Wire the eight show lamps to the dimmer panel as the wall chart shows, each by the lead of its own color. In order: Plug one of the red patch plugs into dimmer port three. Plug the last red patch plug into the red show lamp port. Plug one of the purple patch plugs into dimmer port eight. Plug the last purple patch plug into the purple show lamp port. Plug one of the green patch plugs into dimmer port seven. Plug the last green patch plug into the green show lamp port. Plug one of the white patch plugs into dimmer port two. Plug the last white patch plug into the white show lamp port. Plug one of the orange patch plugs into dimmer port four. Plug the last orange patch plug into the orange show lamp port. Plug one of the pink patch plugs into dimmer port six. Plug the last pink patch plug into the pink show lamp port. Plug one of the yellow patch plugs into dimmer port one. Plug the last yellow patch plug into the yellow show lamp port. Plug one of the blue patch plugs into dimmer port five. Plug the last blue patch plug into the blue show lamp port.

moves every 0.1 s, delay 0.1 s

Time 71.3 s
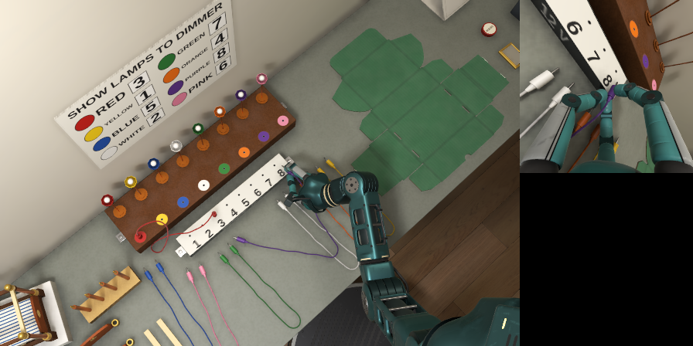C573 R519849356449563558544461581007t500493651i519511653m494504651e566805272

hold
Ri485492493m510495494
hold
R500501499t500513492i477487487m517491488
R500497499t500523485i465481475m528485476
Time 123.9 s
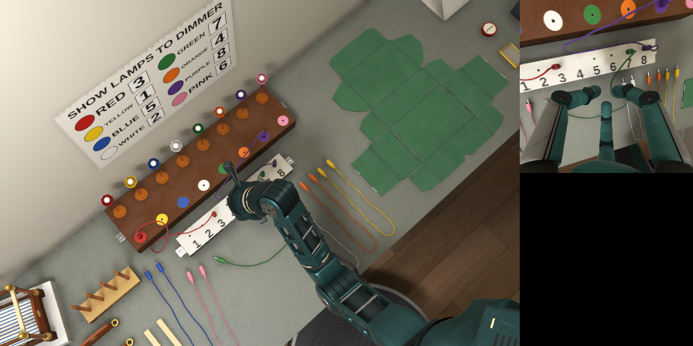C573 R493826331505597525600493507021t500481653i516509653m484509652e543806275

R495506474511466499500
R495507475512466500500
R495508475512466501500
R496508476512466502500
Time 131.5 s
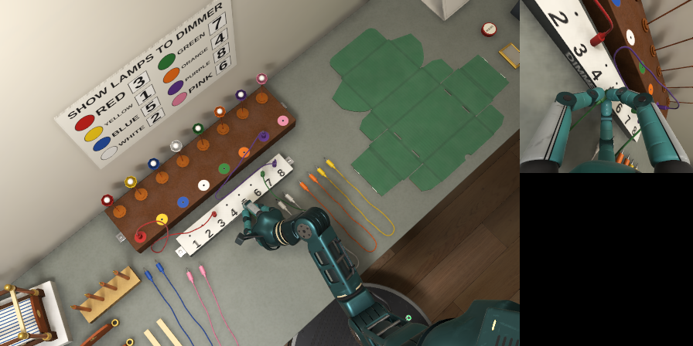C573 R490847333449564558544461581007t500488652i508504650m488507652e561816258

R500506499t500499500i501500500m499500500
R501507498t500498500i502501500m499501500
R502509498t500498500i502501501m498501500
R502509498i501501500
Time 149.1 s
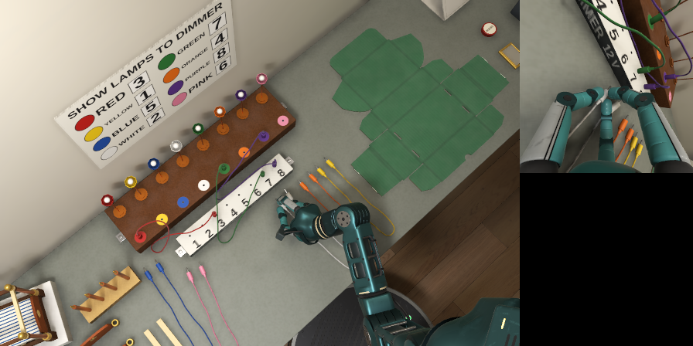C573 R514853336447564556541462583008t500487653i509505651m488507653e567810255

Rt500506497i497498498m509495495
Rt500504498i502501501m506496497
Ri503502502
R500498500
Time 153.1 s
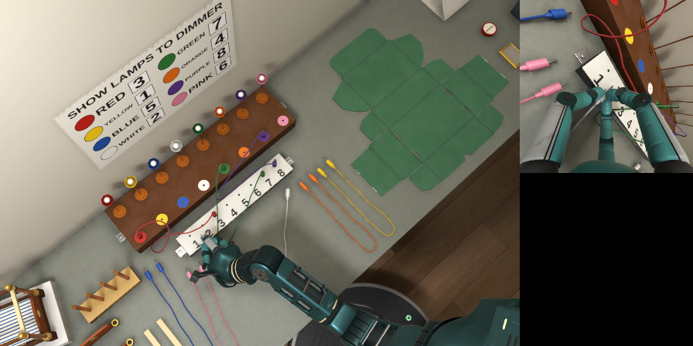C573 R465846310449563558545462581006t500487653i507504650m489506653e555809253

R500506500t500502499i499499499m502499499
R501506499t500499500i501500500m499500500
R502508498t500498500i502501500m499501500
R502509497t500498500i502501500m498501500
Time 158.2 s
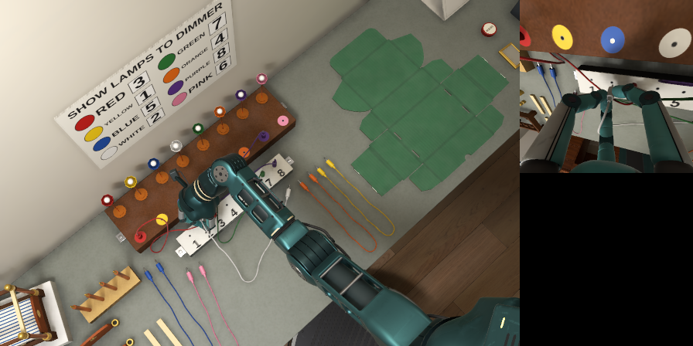C573 R460839322493597476597512521004t500494651i516509652m495503651e526780291

hold
hold
hold
hold
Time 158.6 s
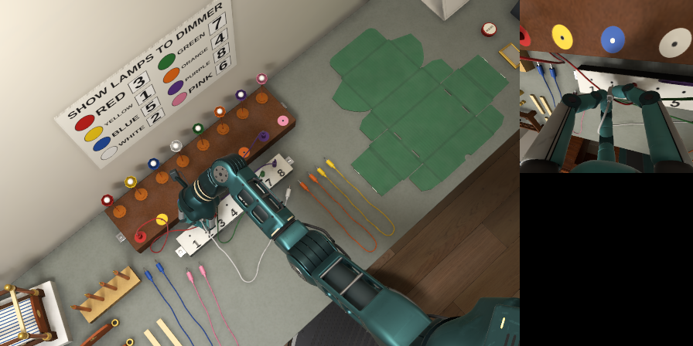C573 R460839322493597477597512521004t500494651i516509652m495503651e526780291

hold
hold
R498503498501500499500
R497506497502500497500
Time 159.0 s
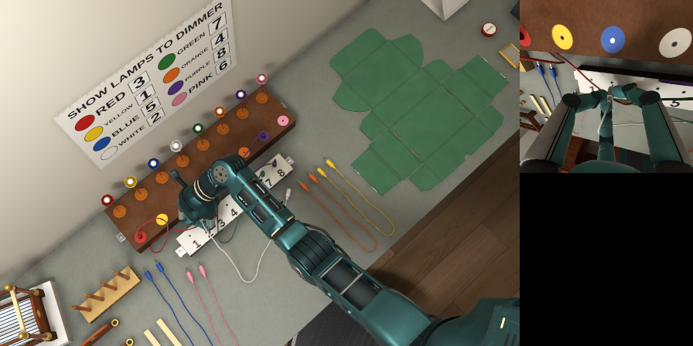C573 R460839322493597477597512521004t500494651i516509652m495503651e526780291

R498506497
R500504498
R501503498
R501503498
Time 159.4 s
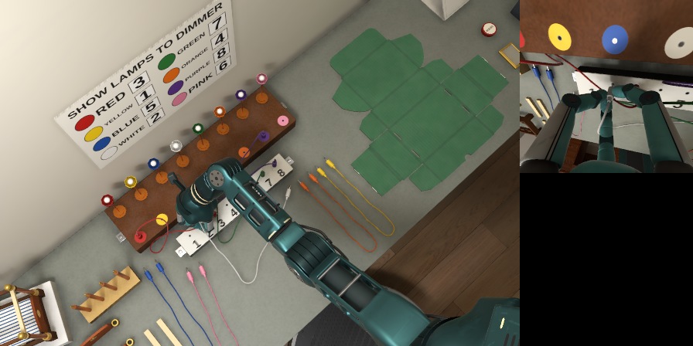C573 R459841321496598478597509521004t500494651i516509652m495503651e525779290

R501503499
R501503499
R500502500
R500502500
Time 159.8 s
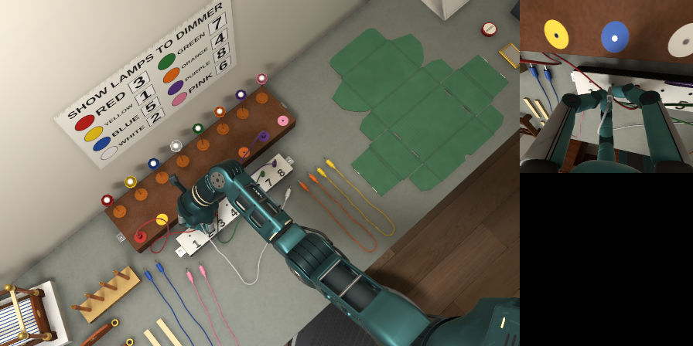C573 R460842321496598478597509521004t500494651i516509652m495503651e525780290

R500503500
R500504500
Rt500522485i470482478m527484476
Rt500525482i467481474m530483472
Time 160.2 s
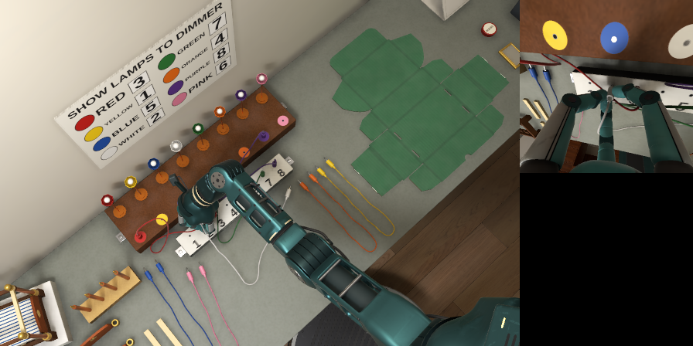C573 R460843321495598478597509521004t500494651i516509652m495503651e525780290

Rt500528480i464479470m533481468
Rt500529478i462478468m534480465
hold
R500505499
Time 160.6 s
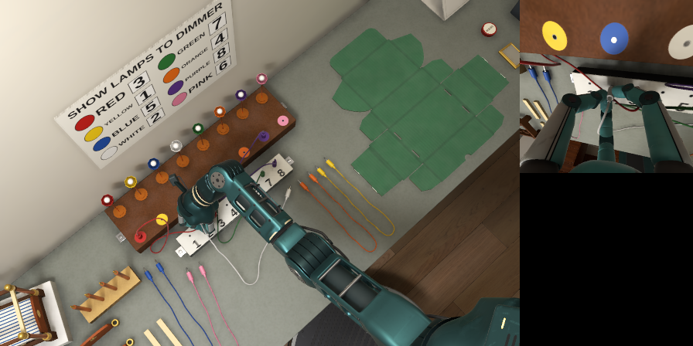C573 R460843321495598478597509521004t500494651i516509652m495503651e525780290

R500508499
R500510499
R500511499
R501512499
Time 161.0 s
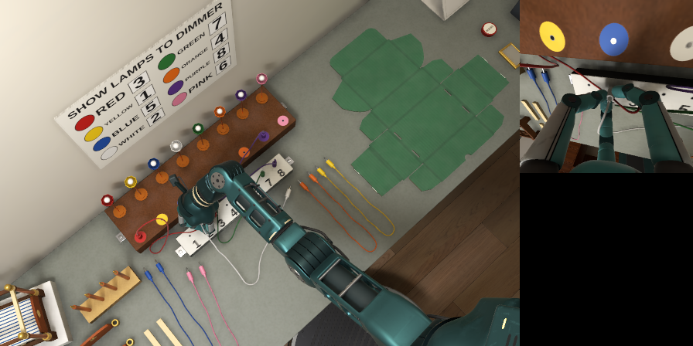C573 R460844321495598479597509521003t500494651i516509652m495503651e525779290

R501514499
hold
hold
R500506499
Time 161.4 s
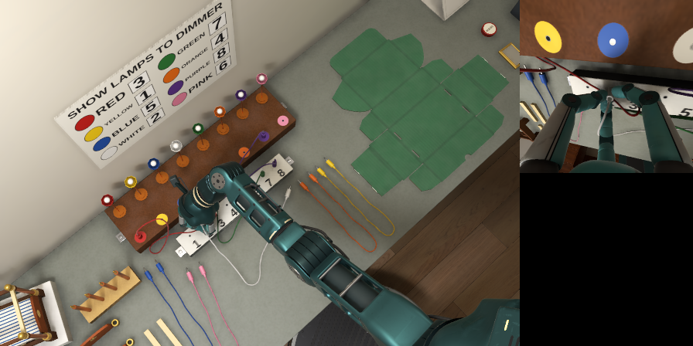C573 R460846321495598479597510521003t500494651i516509652m495503650e524778291

R500502499
R500499499
R500497499
R500497499
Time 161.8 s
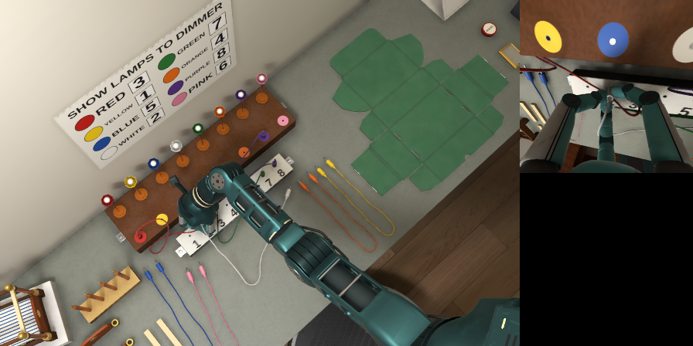C573 R460845321496598479597509521003t500494651i516509652m495503651e525779290

Rt500524483i467481475m529483473
Rt500523484i468482476m528484475
Rt500526481i465480472m531482470
Rt500527480i464479470m532481469
Rt500519487i471483479m524486479
Rt500502496i486492493m505497494
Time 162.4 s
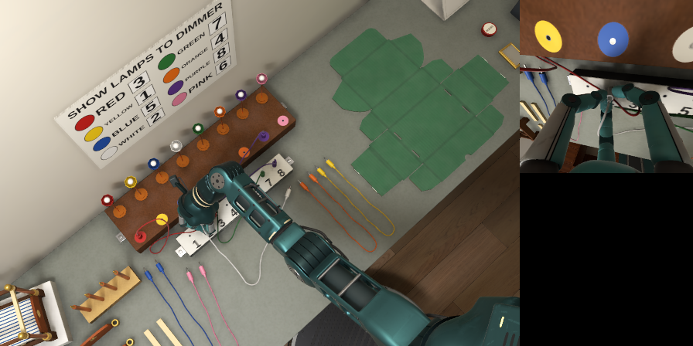C573 R460845321496598478597509521004t500494651i516509652m495503651e525780290

Rt500489501i498499500m491505501
Rt500489502i499500500m489506502
Rt500488503m488507503
Rt500495501m494504502
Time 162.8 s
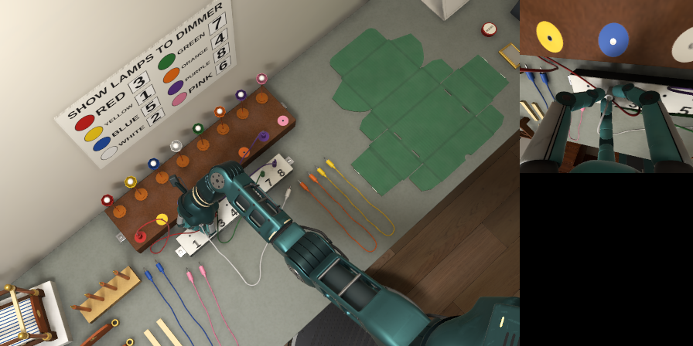C573 R460845321495598478597509521014t500486651i517510653m489506651e525779290

Rt500499500m498501501
Ri497498499
R500498500
R501494500
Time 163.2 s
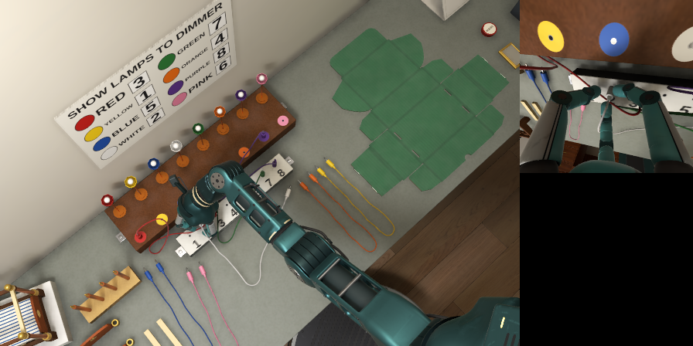C573 R460845321496598478597509521022t500481653i518510653m483510653e525779290

R501487501i496498498
R502480502
R508467504501500501500
R517459505504499503500i500500501
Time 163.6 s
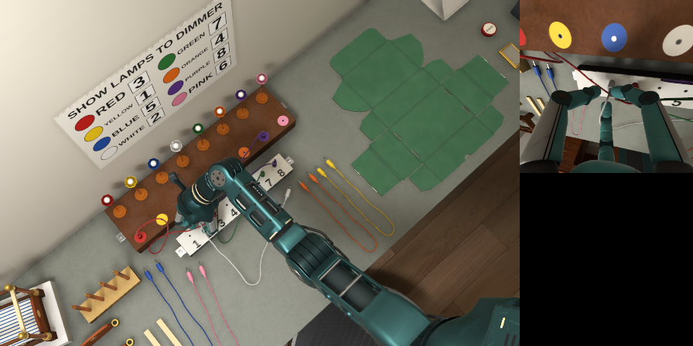C573 R460838321495598478597509521020t500481652i515508652m484510653e525780290

R529463507509494505500i501501501
R538473508515489505500
R544484509520485506500
R545492509523482506500
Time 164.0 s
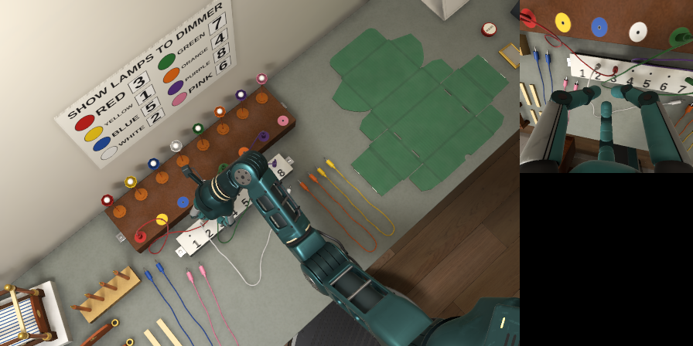C573 R472824325489599494594512533020t500481652i515509652m484510653e533788287

R545499508524480506500
R544503508525479506500
R543506507524479505500
R541508506523480504500
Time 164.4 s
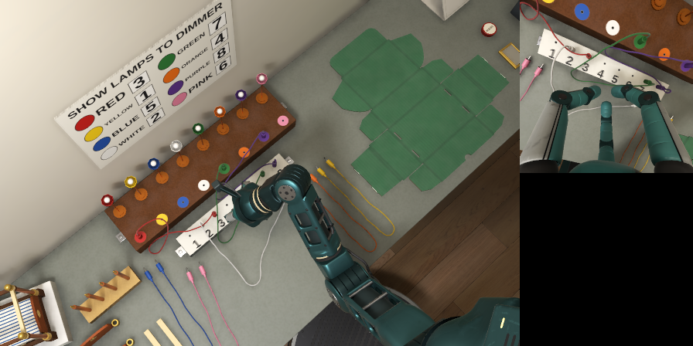C573 R490824329477594523579504561020t500481652i515509653m484510653e547799278

R539510505522481503500
R536511504520482503500
R534512503518483503500
R532513503517484502500
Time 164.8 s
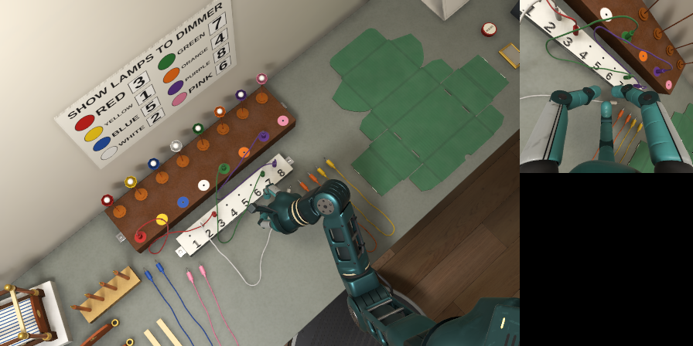C573 R506827332463583543561487578020t500481652i515509653m484510653e559806268

R531515503516485502500
R530516503515485502500
R529518503514486502500
R527521503512487501500
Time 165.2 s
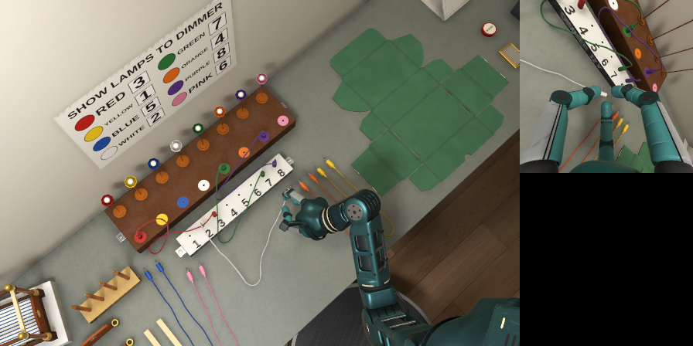C573 R518833333450570550544470585020t500481652i515509653m484510653e567809259

R522523502509490501500
R516523502505493501500
R509519501
R504512501500499499500
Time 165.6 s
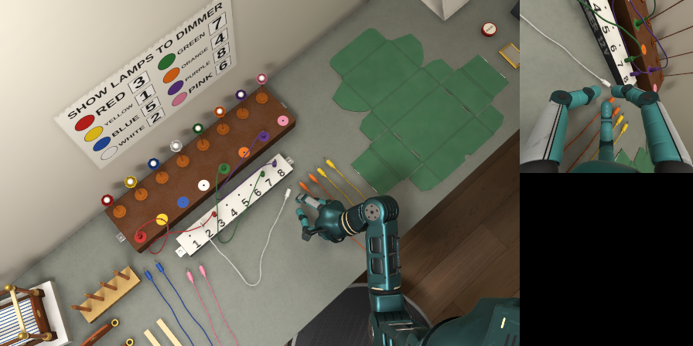C573 R527842334442564550533462586020t500481652i515509653m484510653e570810255

R501506501
hold
hold
hold
hold
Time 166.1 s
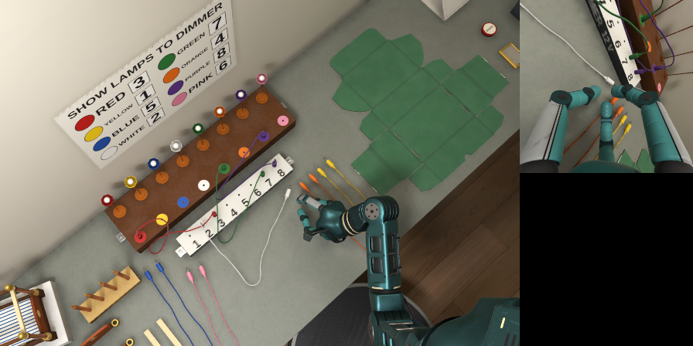C573 R527845334442564550532462587020t500481652i515509653m484510653e570810256

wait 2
R499489500
R497479499500501499500
R493477500498507495500
R490483500495514490500
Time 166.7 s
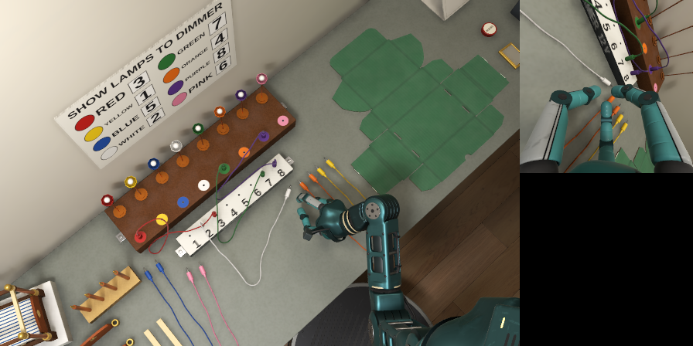C573 R527840334443565550533462586020t500481652i515509653m484510653e570810256

R488487500495519488500
R488490499496521487500
R489494498498524488500
R489497498499526489500
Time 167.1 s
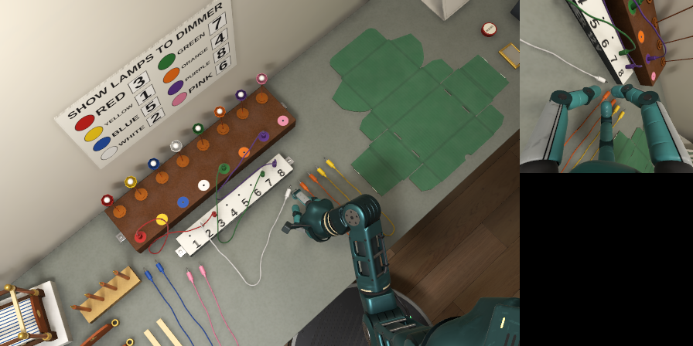C573 R523835334467575557547460579020t500481652i515509653m484510653e567810257

R488501498502528491500
R487503499504529494500
R488506499507530498500
R488508499509530502500
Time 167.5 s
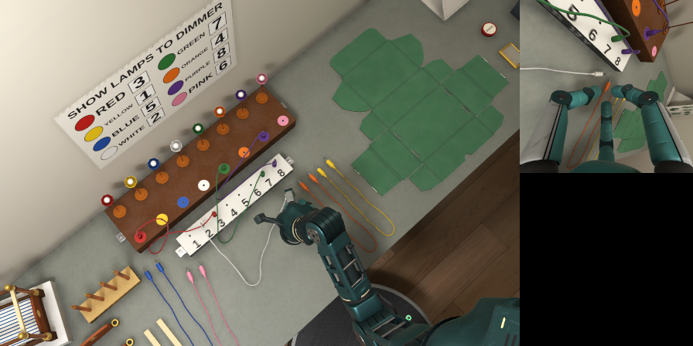C573 R519835334502576565568452555020t500481652i515509653m484509653e562810256

R489512498511528507500
R489514498512525511500
R491515499511519512500
R493516499509512511500
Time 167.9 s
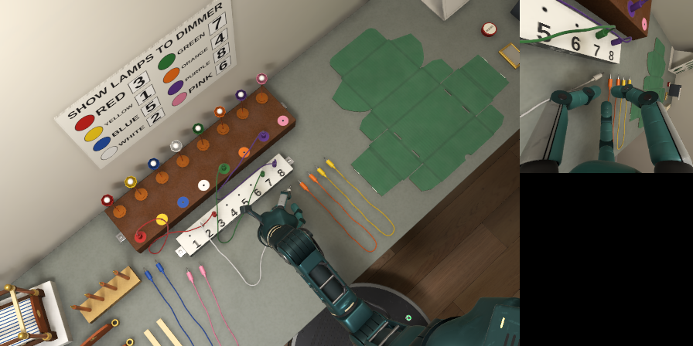C573 R515839334524568570586453517020t500481652i515509653m484510653e561810252

R497514499505506507500
R499511499502502504500
hold
hold
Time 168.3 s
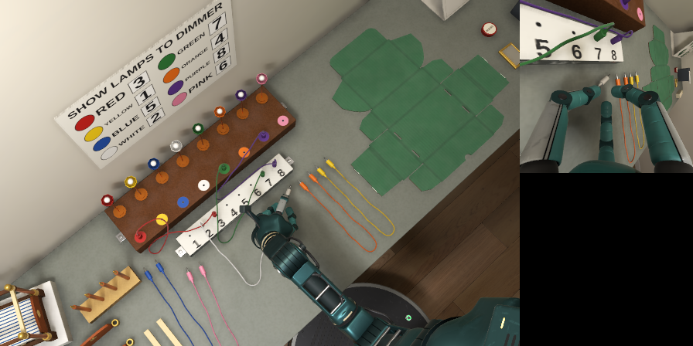C573 R513844334525564572592462502020t500481652i515509653m484509653e563810249

R500500501500500500500
hold
R500500500
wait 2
R503504509
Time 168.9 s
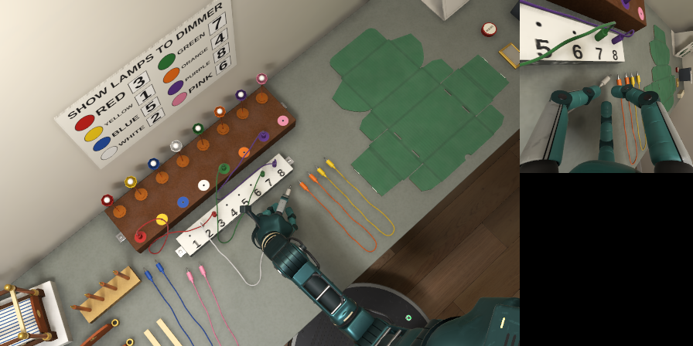C573 R513844334525564572592462502020t500481652i515509653m484509653e563811249

R506507519500501500500
R508509524
R507510523500501500500
R505511516
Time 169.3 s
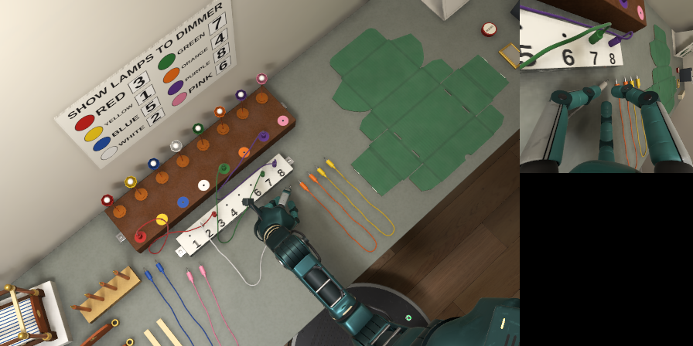C573 R515847340525564572592462501020t500481652i515509653m484509653e562810251

R503510510
R502509504
R501508501
R500506500
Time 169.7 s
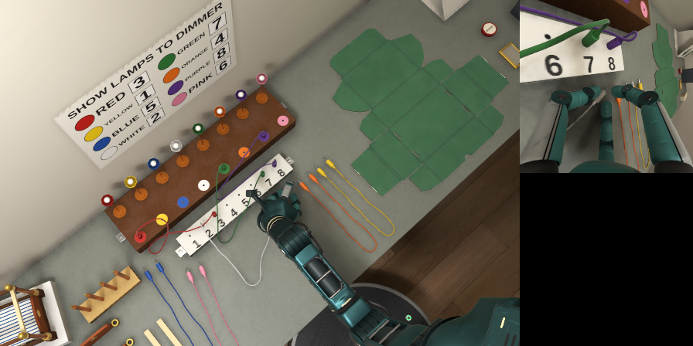C573 R516851345526564572592462501020t500481652i515509653m484509653e561810253

R500505499
hold
R500502499
hold
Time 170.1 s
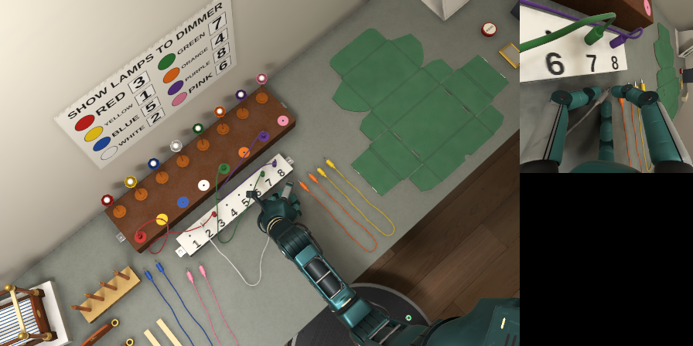C573 R516853345526564572592462501019t500482652i515509653m484509653e561810253

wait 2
Rt500502501i497499500m503498500
Rt500504501i496497500m505497500
Rt500504500
Rt500505500i495497500m505497500
Rt500502499i497498499m504498498
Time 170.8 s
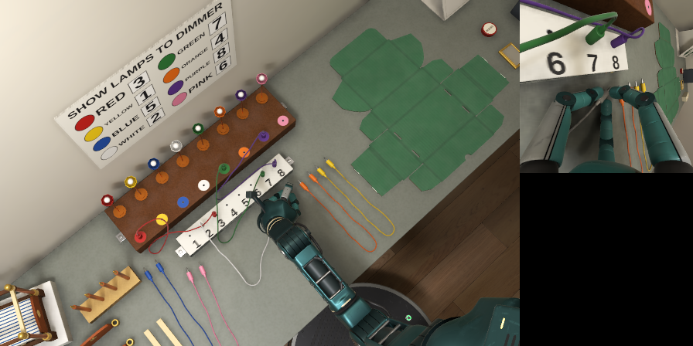C573 R516853345526564572592462501012t500486653i512507653m487507653e561810253

Rt500505497i494497496m508496495
Rt500506496i494496495m509495494
Rt500504498i498499498m506497497
Rt500502499i502501501m503498498
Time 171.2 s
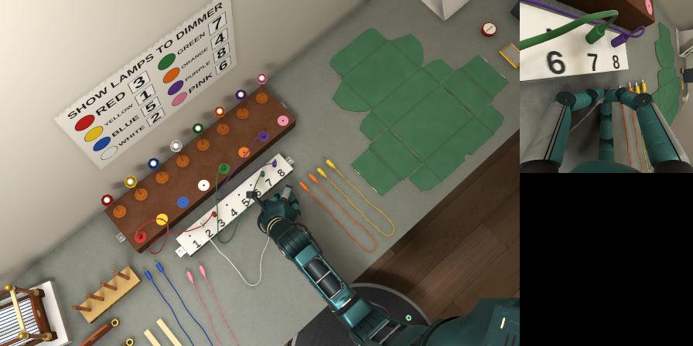C573 R516853345526564572592462501005t500487652i506503649m489507652e561810253

R500498500
R500494500
R500489501
R500483500
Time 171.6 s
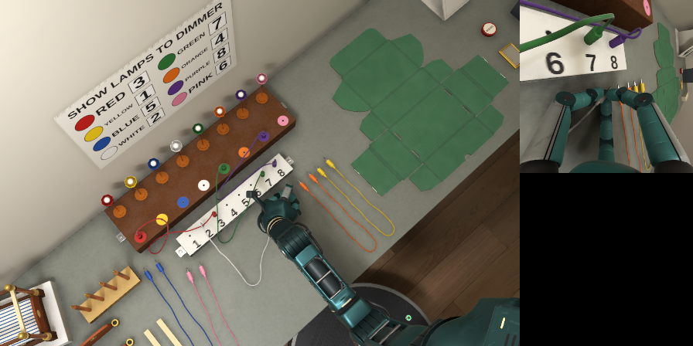C573 R516852345526564572592462501008t500486652i508505650m488507652e561810253

R499466500504500503500
R497450499507500506500
R495443498509499507500
R492443497509497507500
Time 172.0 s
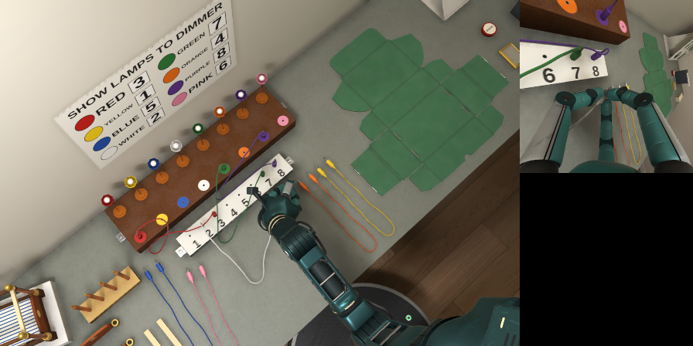C573 R515836345522561576594467499008t500486652i508505650m488507652e562810252

R487444498509496507500t500504498i499499499m505497497
R482445498509494506500t500505498i498499499m506496497
R476447499508492505500i497498499m506496497
R471451499508490504500t500503499i501500501m504498499
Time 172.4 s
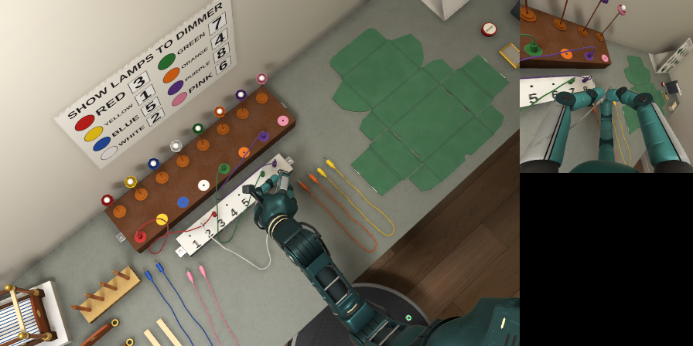C573 R509813344510553584597476503007t500487652i507504650m488507652e561810253

R465454499508488503500m503498499
R460459498508486502500
R456465496507483501500m504497498
R453472491507480499500
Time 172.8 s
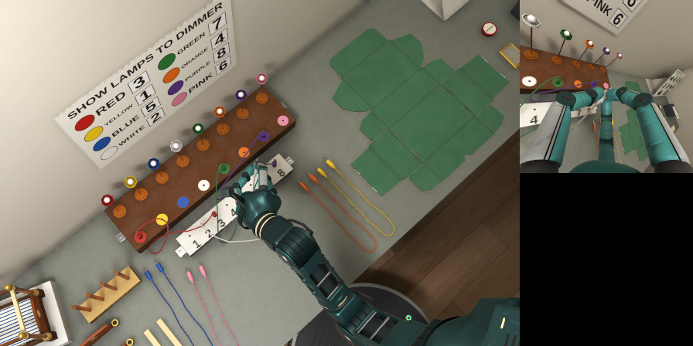C573 R494794343493543590596479518008t500487652i508504651m488507653e553808259

R452483482506477497500
R454494472506475496500
R463508463504475495500
R472520458502476494500t500504498i499500499m505497497
